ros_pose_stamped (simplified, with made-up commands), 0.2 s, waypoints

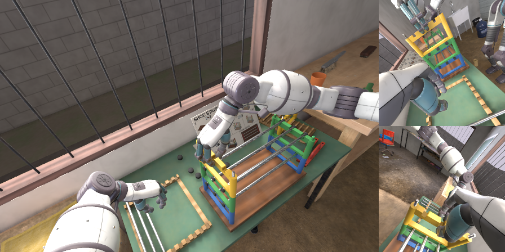R 566 213 376, -1 4 -100, 0 100 4, 19, tips 21 38 153, 34 77 155, 9 78 154. L 620 459 215, 0 -2 -100, -6 100 -2, 18, tips 21 -38 153, 33 -77 155, 9 -77 155. Base. Camera 211 444 918, 68 -30 -67, -51 -85 -13
right_pose: {position: {x: 0.5663, y: 0.2135, z: 0.3757}, orientation: {x: 0.001, y: -1.000, z: -0.021, w: 0.005}}
right_gripper: {position: 0.0192}
right_thumb: {thumb_x: 0.0209, thumb_y: 0.0378, thumb_z: 0.1531}
right_index: {index_x: 0.0337, index_y: 0.0771, index_z: 0.1550}
right_middle: {middle_x: 0.0088, middle_y: 0.0778, middle_z: 0.1542}
left_pose: {position: {x: 0.6204, y: 0.4594, z: 0.2153}, orientation: {x: 0.030, y: -0.999, z: 0.010, w: 0.000}}
left_gripper: {position: 0.0183}
left_thumb: {thumb_x: 0.0213, thumb_y: -0.0383, thumb_z: 0.1534}
left_index: {index_x: 0.0335, index_y: -0.0768, index_z: 0.1550}
left_middle: {middle_x: 0.0088, middle_y: -0.0771, middle_z: 0.1545}
base: {forward: 0.0000, left: 0.0000, turn_left: 0.000}

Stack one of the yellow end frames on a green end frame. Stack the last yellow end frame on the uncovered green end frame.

right_pose: {position: {x: 0.5684, y: 0.2052, z: 0.3997}, orientation: {x: 0.001, y: -1.000, z: -0.022, w: 0.005}}
right_gripper: {position: 0.0304}
right_thumb: {thumb_x: 0.0209, thumb_y: 0.0328, thumb_z: 0.1531}
right_index: {index_x: 0.0337, index_y: 0.0831, index_z: 0.1550}
right_middle: {middle_x: 0.0088, middle_y: 0.0830, middle_z: 0.1542}
left_pose: {position: {x: 0.6364, y: 0.4766, z: 0.1693}, orientation: {x: 0.017, y: -1.000, z: 0.010, w: 0.000}}
left_gripper: {position: 0.0185}
left_thumb: {thumb_x: 0.0212, thumb_y: -0.0385, thumb_z: 0.1534}
left_middle: {middle_x: 0.0088, middle_y: -0.0768, middle_z: 0.1545}
base: {forward: 0.0000, left: 0.0001, turn_left: 0.000}
